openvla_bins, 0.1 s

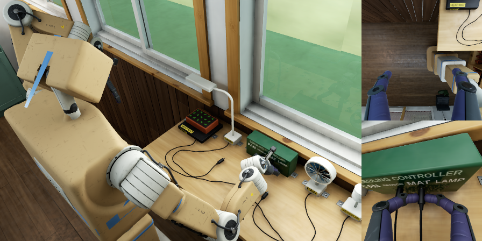R 362 180 1274, 49 9 87, 68 59 -44, 8, tips 0 -13 129, 0 12 130. L -311 -114 1341, 13 74 66, 70 41 -59, 126, tips 0 75 146, 0 -74 147. Base. Camera 1058, -13 -74 -66

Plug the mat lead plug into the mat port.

129 127 129 128 128 128 0 128 128 128 128 128 128 128 128 128 128 128 128 255 128 128 128 128 128 128 128 128 128
